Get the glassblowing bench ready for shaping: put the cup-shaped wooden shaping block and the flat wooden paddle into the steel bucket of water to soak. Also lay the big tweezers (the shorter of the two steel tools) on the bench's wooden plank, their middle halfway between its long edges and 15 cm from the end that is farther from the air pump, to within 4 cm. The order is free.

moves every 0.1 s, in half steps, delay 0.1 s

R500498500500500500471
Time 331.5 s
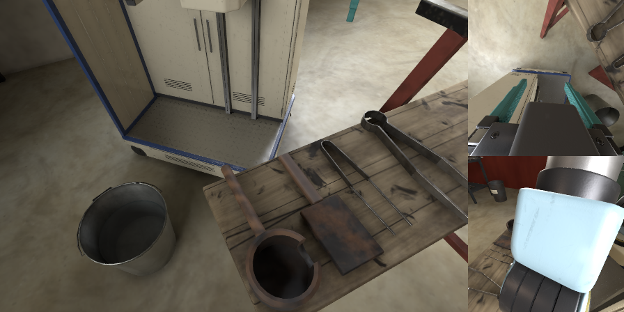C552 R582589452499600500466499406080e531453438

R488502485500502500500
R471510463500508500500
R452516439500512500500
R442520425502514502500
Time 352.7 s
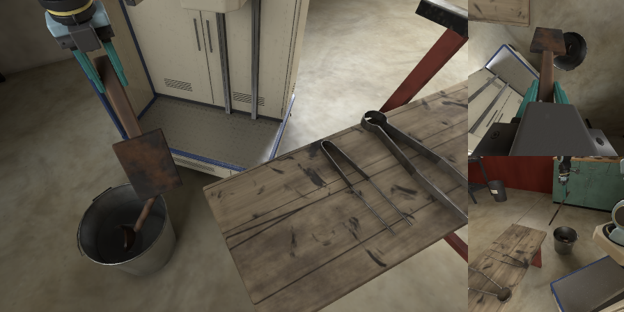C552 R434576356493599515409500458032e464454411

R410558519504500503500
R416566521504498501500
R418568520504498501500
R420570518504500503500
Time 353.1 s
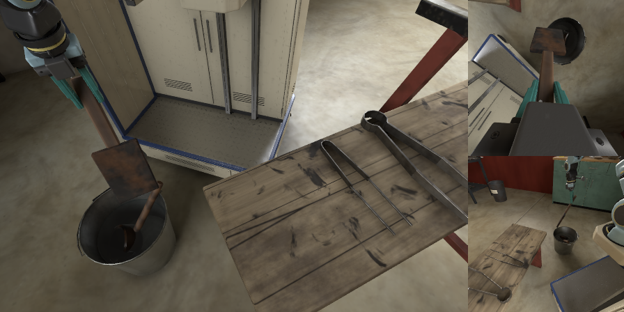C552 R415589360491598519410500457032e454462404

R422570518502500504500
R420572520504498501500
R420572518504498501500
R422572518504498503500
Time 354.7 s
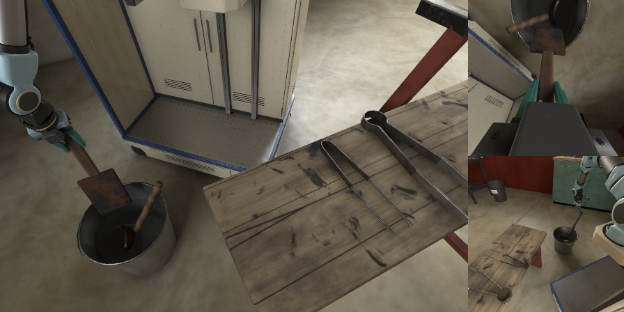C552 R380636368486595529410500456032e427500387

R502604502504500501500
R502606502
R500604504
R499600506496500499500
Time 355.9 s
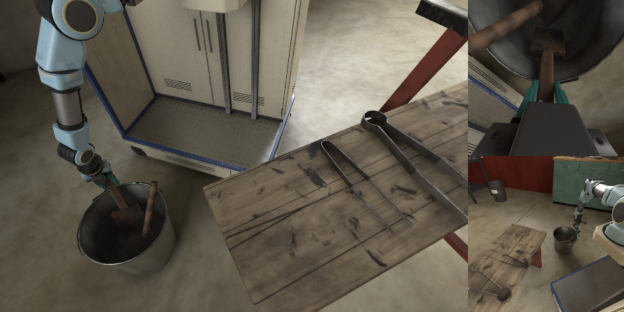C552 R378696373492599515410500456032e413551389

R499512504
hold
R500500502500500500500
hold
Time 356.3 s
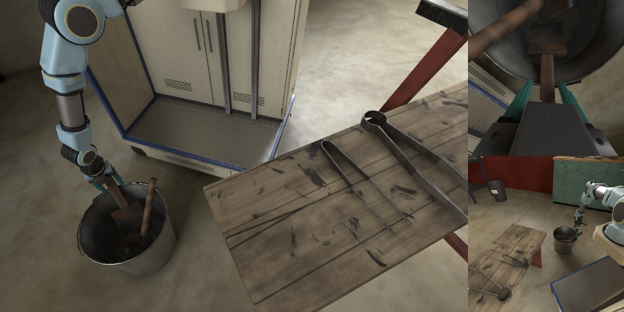C552 R378699374493599514410500456055e411555392

hold
hold
hold
hold
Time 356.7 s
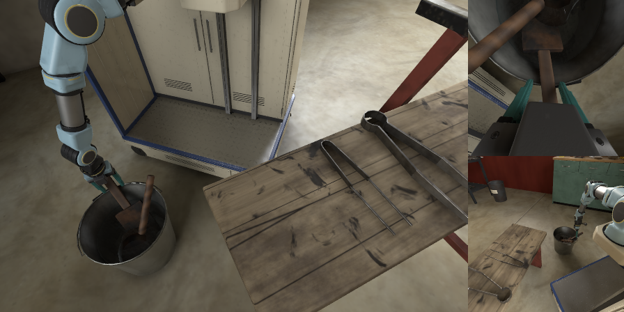C552 R378699374493599513410500456055e411555392

hold
hold
R500468500498500498500
R502434498
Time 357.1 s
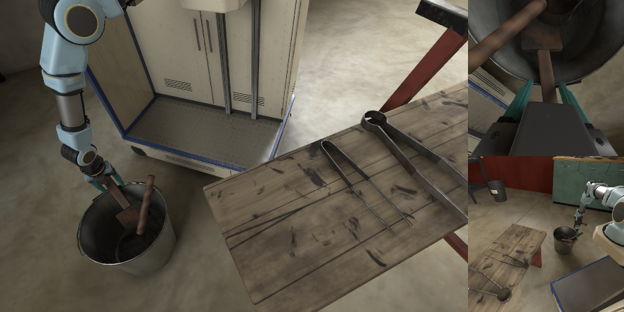C552 R378698374494599513410500456055e411555392

R509408495496500499500
R525402493496500497517
R549406492496500497500
R573420491496500499500
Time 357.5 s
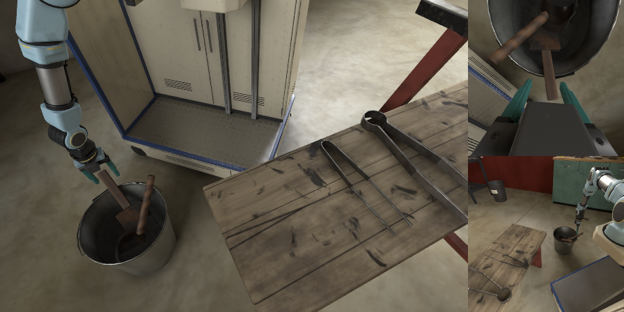C552 R381679373495599510410500456063e410536392

R594438490498500498500
R601452489498500498500
R605460489498500498500
R607460489
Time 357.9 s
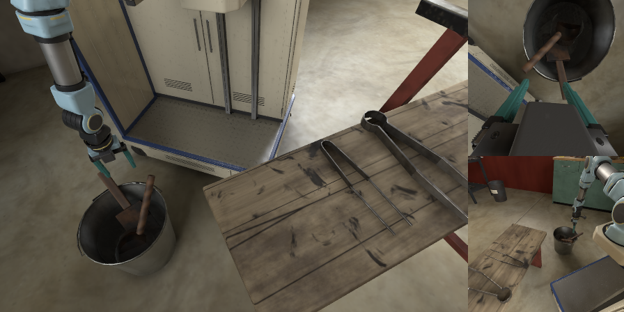C552 R401666370495600507410499456072e420518385

R607460489500500496500
R607462489498500496500
R607462489
R607460489498502498500
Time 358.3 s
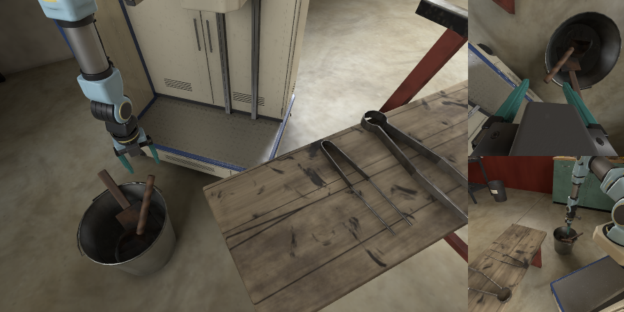C552 R425658368497600506410500456072e435507378

R605460489
R605460489498500498500
R605460489
R606462491500500498500
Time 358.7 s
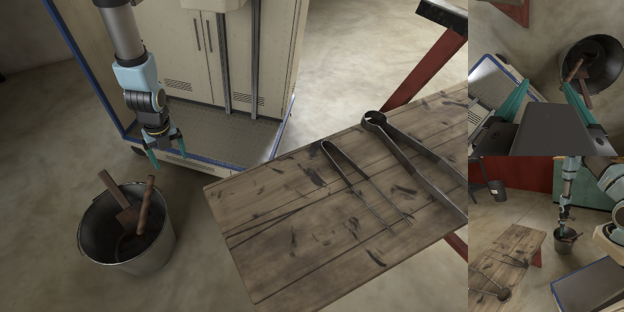C552 R447650365497600504410499456072e453498374

R608462491498500498500
R605460489498500498500
R605460489498500498500
R607462489
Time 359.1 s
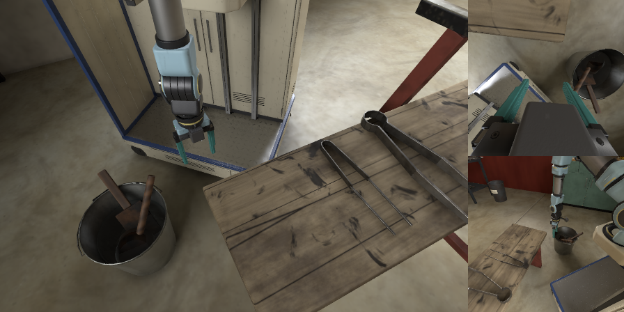C552 R470641363498600503410499456072e472489374

R608464491500500498500
R608464491498500498500
R608466491498500498500
R609470488
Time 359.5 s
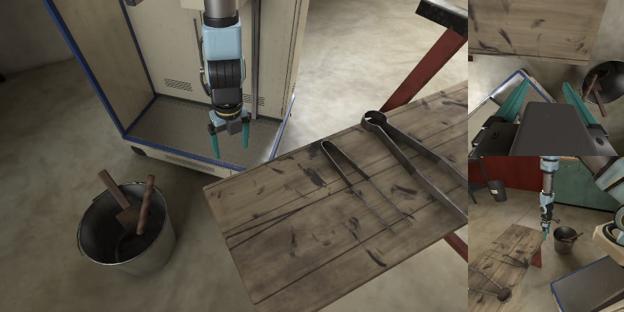C552 R493634361499600501410499457072e491483378

R611476488500502498500
R611478488
R612482490498500498500
R611486488
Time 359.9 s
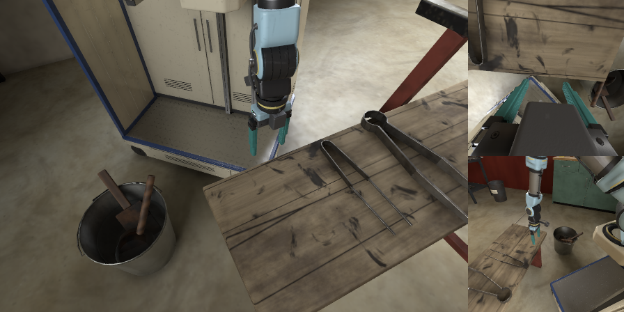C552 R517629358499600501409500458072e509479384

R612492490
R614496490
R612500490
R611504488
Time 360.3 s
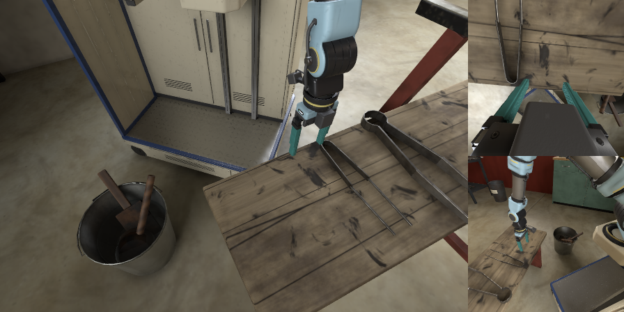C552 R542627355500600500410500457072e526481390

R605518489500502498500
R596532492
R570544493
R542546495
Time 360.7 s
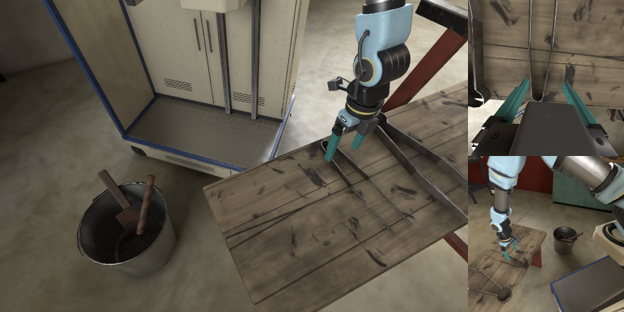C552 R564633353500600500409500458072e540490393

R518528498
R506508499
hold
hold
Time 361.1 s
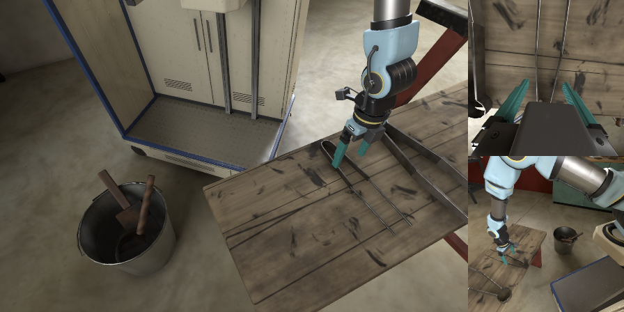C552 R567638353500600500409500458072e544496392

hold
hold
hold
hold
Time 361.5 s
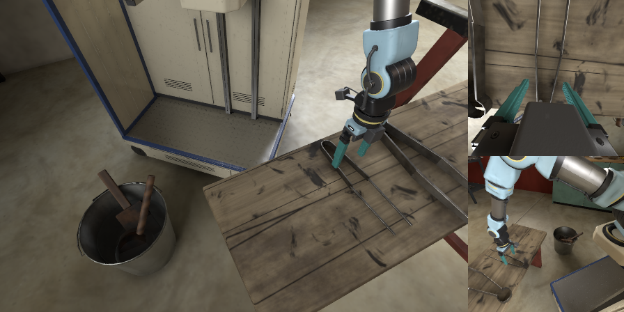C552 R567638353500600500409500458072e544496392

R498498500
hold
hold
hold
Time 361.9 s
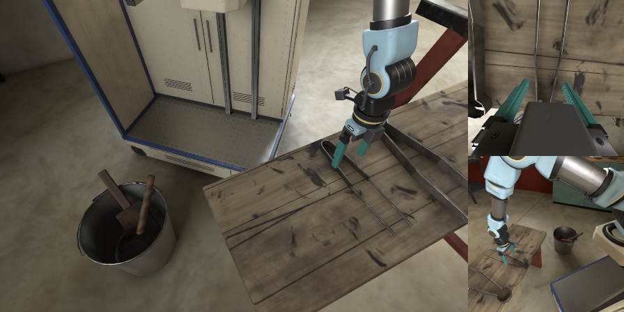C552 R567638353500600500409500458072e544496392

R498518500
R496536500
R496538502500498500500
R500526502500498500460
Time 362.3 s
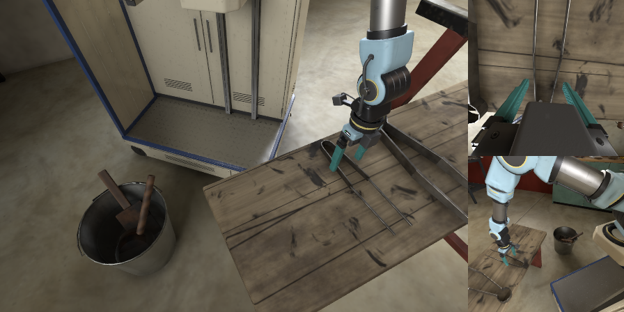C552 R566643353500600500409500458072e544499390

R500516500500500500460
R498510500500500500460
R500502500500500500460
R500498500500500500460
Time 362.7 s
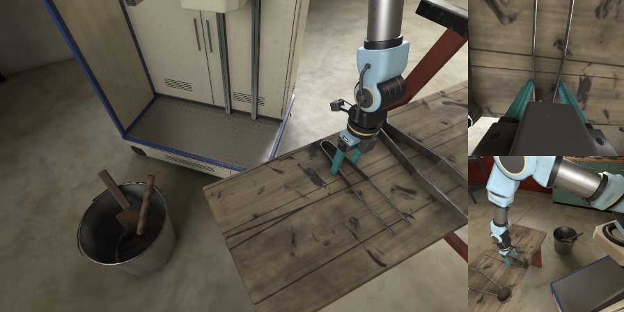C552 R566647353500600500410500457049e545503389

R500498500500500500490
R498498500500500500490
R500498502500500500490
R500498502500500500490
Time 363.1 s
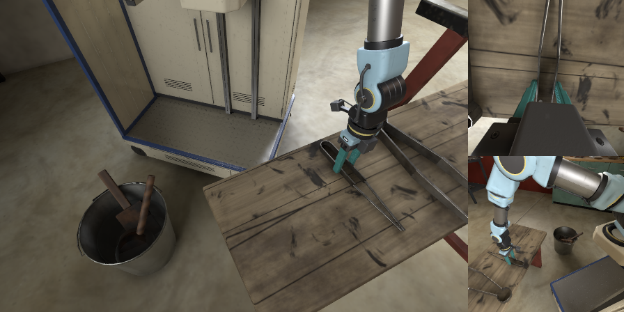C552 R566647353500600500410500457036e545503389

hold
hold
hold
hold
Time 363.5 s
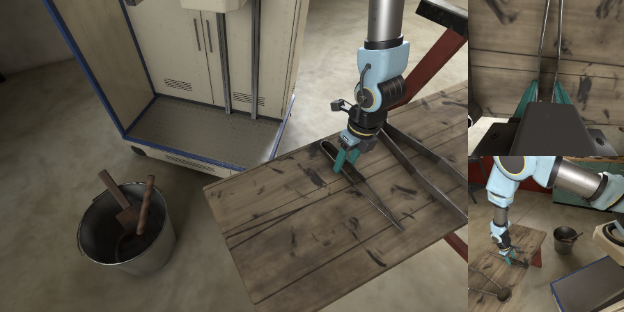C552 R567647353500600500410500457036e545503389

hold
hold
R496474499
R489452495
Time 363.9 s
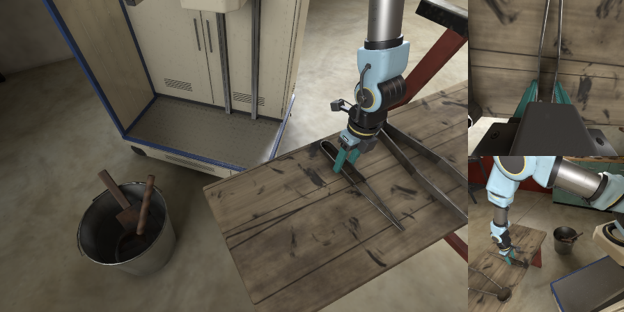C552 R566646353500600500410500457036e545503389

R468440482
R444444469
R422462459
R411484453
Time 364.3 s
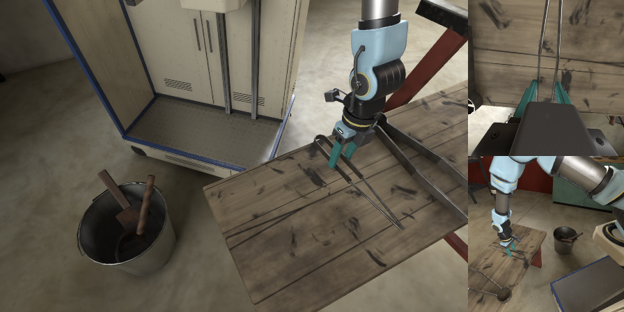C552 R558635348500600500410500457036e539494389

R405496451
R407496449498502500500
R407498449
R409500451
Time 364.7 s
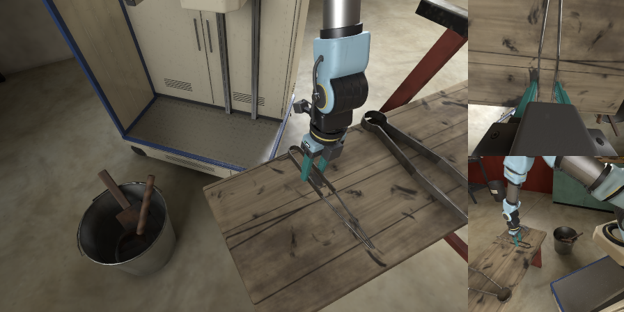C552 R538634338500600500409500458036e525492381

R420510457
R433522466
R451534476
R466540482
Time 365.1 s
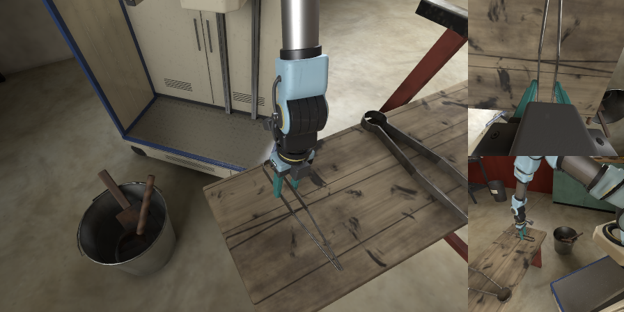C552 R522638329500600500409500458036e513495375

R482538488
R491532495500500500537
R496520499
R496508500
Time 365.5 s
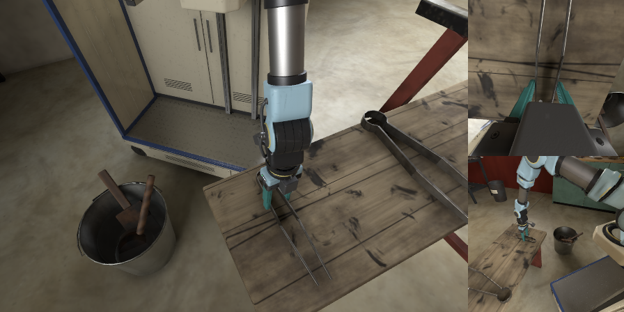C552 R518646327500600500409500458050e510503370

hold
hold
R500500500
hold
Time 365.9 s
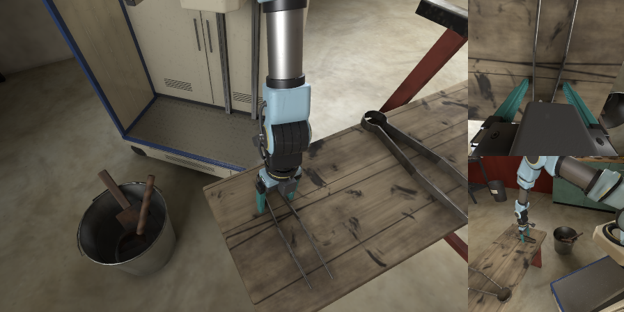C552 R518646327500600500409500458073e510504370

R500494500
R500472502
R500446502
R500422500
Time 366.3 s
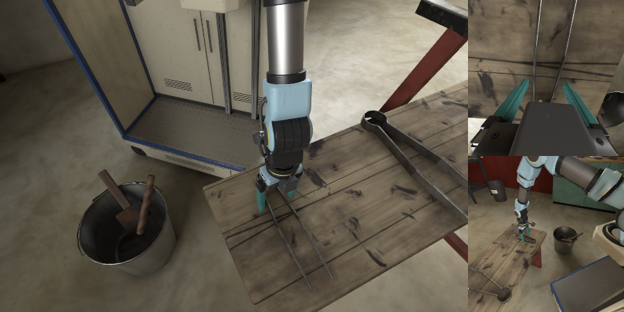C552 R518643327500600500409500458073e510502370

R500410500
R498406502e501432538
R500410500
R500424500
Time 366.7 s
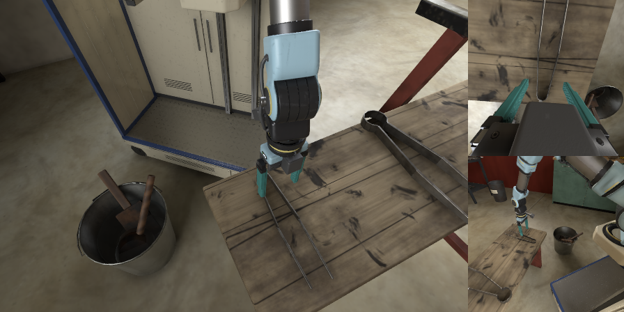C552 R518624327500600500409500458073e509488377

R500442500
R500466502
hold
hold
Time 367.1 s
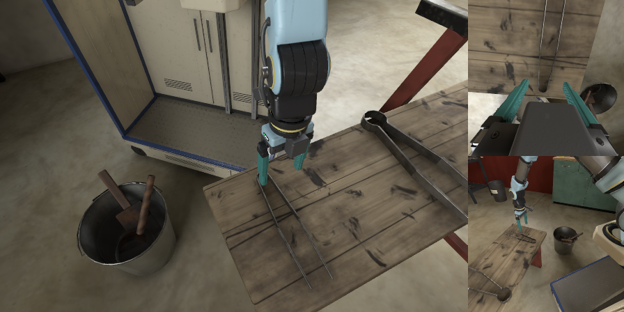C552 R518614327500600500409500458073e508480383

hold
hold
hold
hold
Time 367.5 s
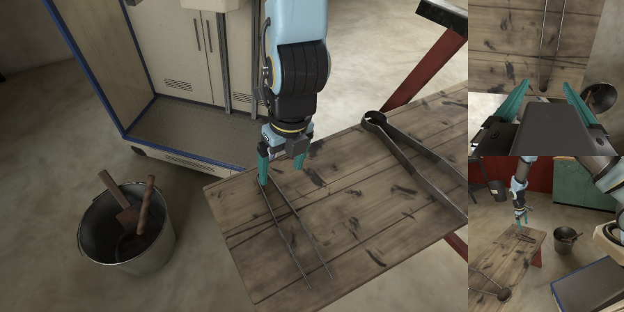C552 R518614327500600500409500458073e508480383

hold
hold
hold
hold
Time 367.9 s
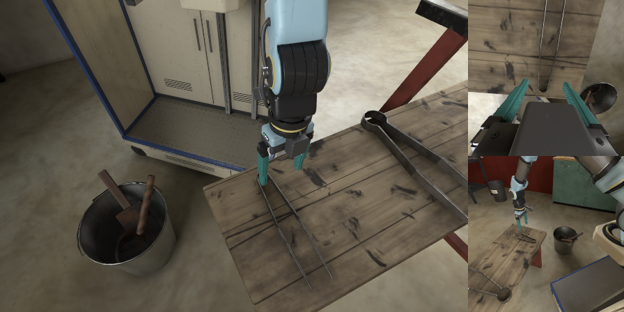C552 R518614327500600500409500458073e508480383

hold
hold
hold
hold
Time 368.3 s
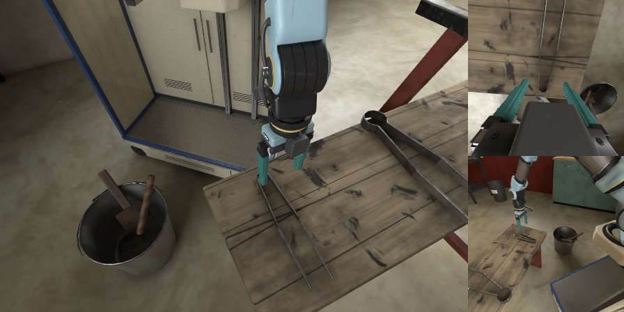C552 R518614327500600500409500458073e508480383

hold
hold
hold
hold
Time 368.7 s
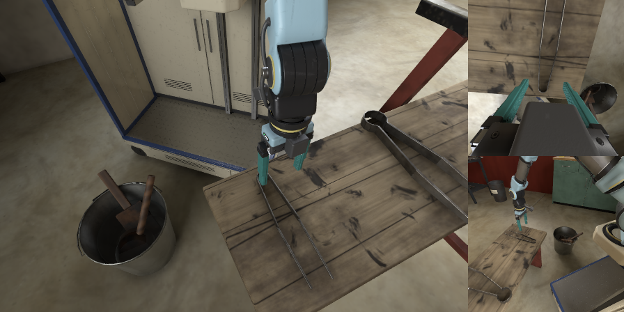C552 R518614327500600500409500458073e508480383

done
